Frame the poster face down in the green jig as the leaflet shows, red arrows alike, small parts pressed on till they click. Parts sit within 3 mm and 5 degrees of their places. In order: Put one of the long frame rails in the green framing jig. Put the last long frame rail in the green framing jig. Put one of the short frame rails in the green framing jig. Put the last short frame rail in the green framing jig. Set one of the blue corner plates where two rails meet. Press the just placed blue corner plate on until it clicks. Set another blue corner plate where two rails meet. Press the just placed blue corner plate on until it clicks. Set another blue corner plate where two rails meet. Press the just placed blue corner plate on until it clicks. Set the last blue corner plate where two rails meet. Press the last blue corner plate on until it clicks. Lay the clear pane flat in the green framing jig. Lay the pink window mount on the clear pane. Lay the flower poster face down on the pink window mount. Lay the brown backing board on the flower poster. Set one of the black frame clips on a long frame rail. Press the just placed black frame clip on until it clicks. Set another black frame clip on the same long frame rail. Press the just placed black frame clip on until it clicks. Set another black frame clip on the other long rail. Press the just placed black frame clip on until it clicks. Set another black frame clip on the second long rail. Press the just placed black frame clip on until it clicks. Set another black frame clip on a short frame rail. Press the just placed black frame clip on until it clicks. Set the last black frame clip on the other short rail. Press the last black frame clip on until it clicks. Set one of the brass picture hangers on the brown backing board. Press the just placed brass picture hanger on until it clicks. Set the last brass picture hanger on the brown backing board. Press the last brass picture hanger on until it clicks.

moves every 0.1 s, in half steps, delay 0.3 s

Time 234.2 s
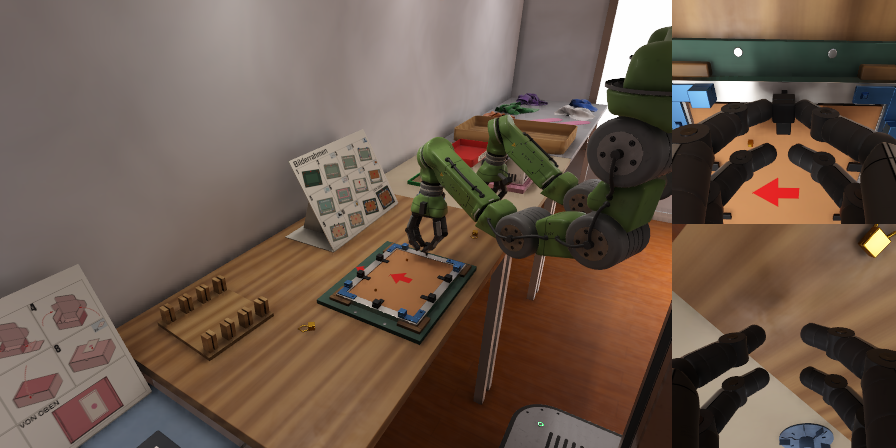C526 R611650582497599516405501470024t518480647i518520647m482520646r482480646e658623519 L550652515493599490582500442013t519514647i518485647m482487646r482512646e592614459

L500510498t500501500i500499500
L502506498i500499500m500499500r500501500
L502504498t500502500i500498500m500498500r500502500
Lt500503500i500498500m500497500r500503500
Lt500504500i500496500m500496500r500504500
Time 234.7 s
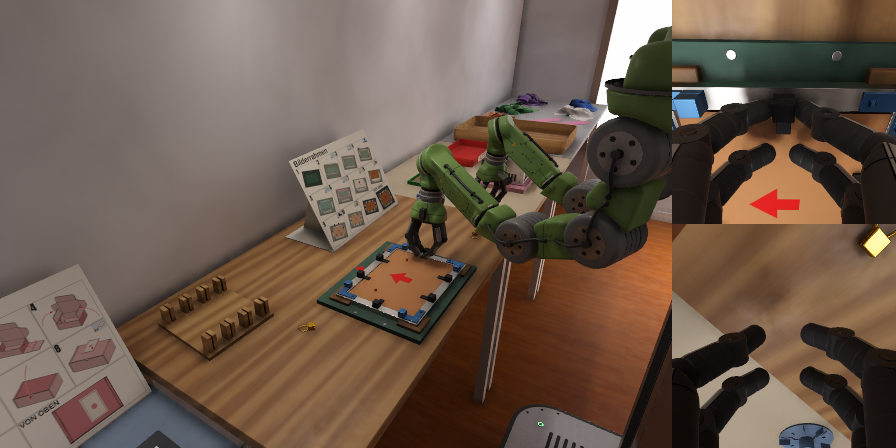C526 R611650582497599516405502470024t518480647i518520647m482520646r482480646e658623519 L550656515493599489582499442015t519515647i518484647m482486646r482512646e593617459

Lt500504499m500496500r500506500
Li500498499
Lm500498501
L498490498
L494476501r500501501
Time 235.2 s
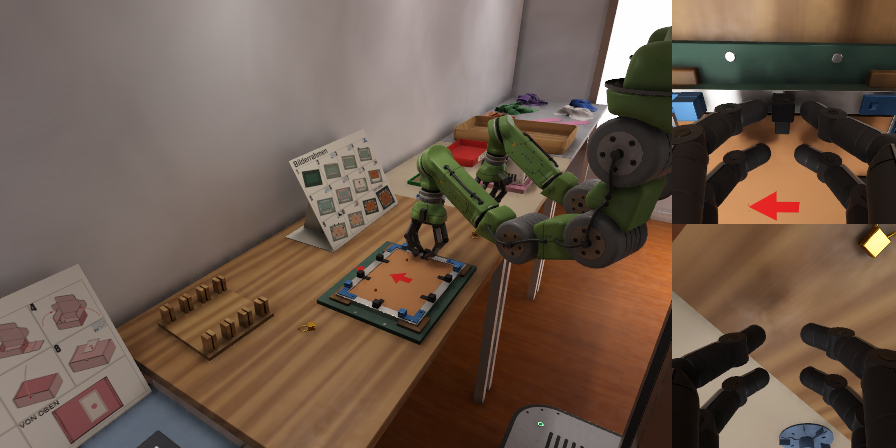C526 R611650582497599516405502470024t518480647i518520647m482520646r482480646e658623519 L550657515493599489582500442023t519519647i518480647m482482646r482517646e593617459

L484476509
L475486518
L477496514
L491504505502500500500
L503512494
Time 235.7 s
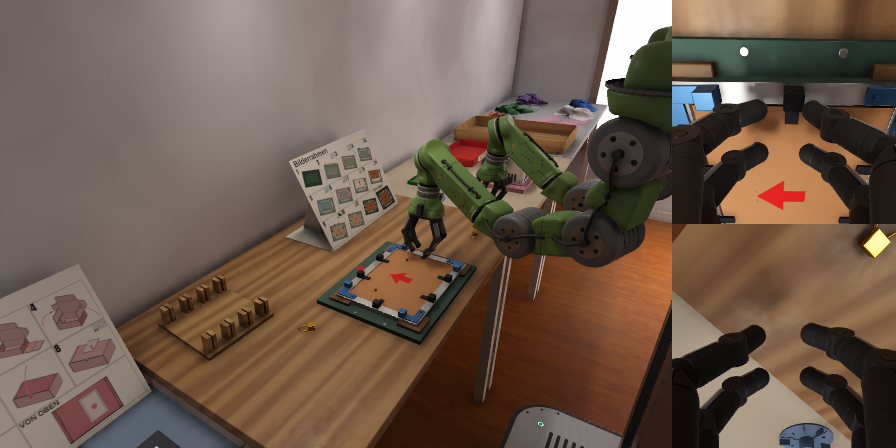C526 R611650582497599516405501470024t518480647i518520647m482520646r482480646e658623519 L547653517493599489582500442024t519520646i518480646m482480647r482520647e591615460

L508522489
L509532485t500501501
L507538485
L502540488t500507505
Lt500510506
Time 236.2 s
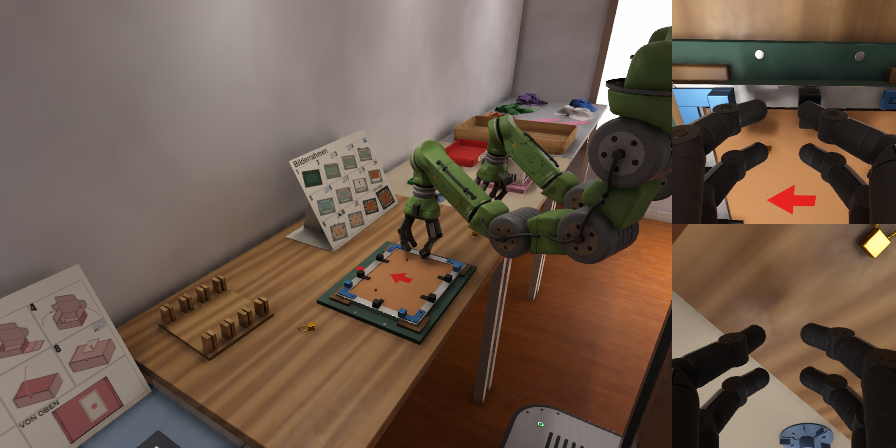C526 R611650581496599516405501470024t518480647i518520647m482520646r482480646e658623519 L546654518493599491582500442020t519516644i518480646m482480647r482520647e589615462

Lt499512508
Lt499514508
L499536492t499515509
L499522492496498501500t500517508
L501500494500500500500t500518508
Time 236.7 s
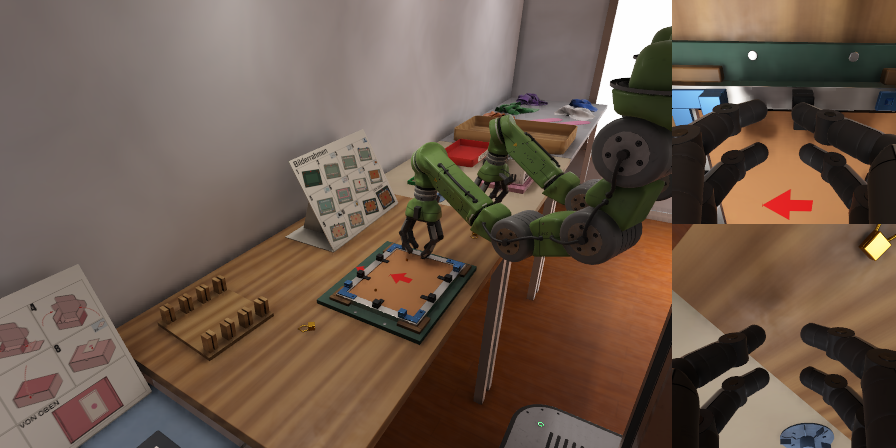C526 R612650581496599516405501470024t518480647i518520647m482520646r482480646e658623519 L547655517494600493581501442017t518513642i518480646m482480647r482520647e590617461

Re500502500 L497492491t500519507e506488491
L496490487500502502500i500501500m500501500r500499500
L481482470499508504500t500514502i500497500m500497500r500503500
L457470454499516504500t500497497
L434470438498522502500t500492496
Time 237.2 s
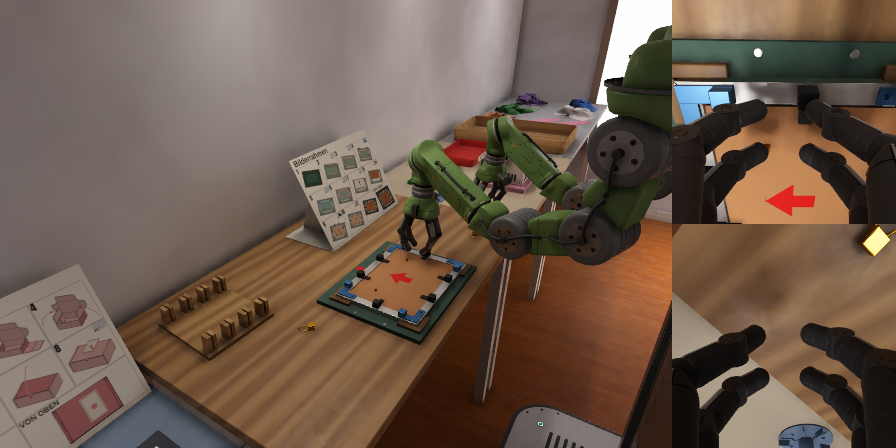C526 R610650582497599516405502470024t518480647i518520647m482520646r482480646e657623519 L545653517496600494581500442031t518527650i518480646m482480647r482520647e589615460

L418476427498526500500t500490496
L410482421498528500500
L410486421500530502500
L412490422500530502500
L413492420498530502500
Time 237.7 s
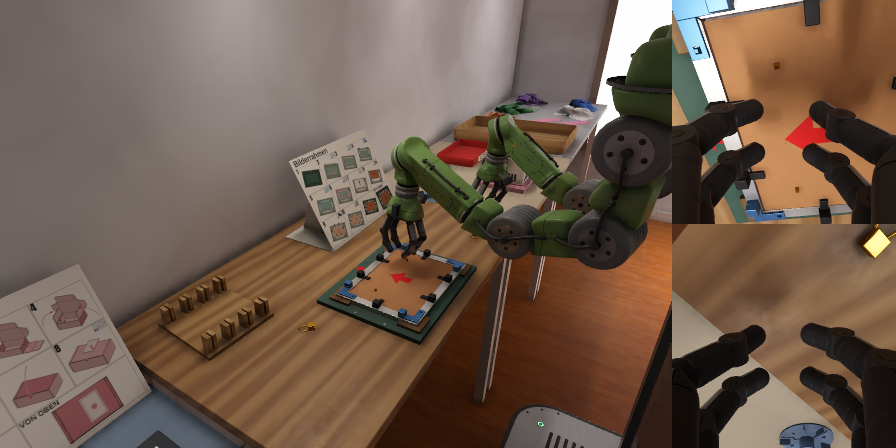C526 R611650582496599516405501470024t518480647i518520647m482520646r482480646e658623519 L530647502494600494569500428031t518525647i518477647m482478647r482523647e585611454

L413496420497530504500
L411500419499528504500
L412504422500528502500
L412508422500530502500
L412512422499530504500
